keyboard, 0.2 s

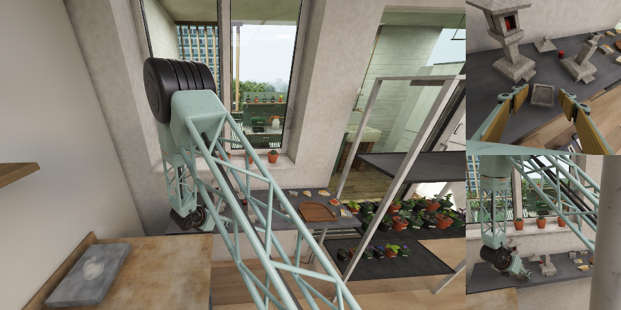R -73 718 656, 35 72 61, 87 0 -50, 84. Camera 751, 0 43 90, 100 0 0

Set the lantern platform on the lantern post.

> x39
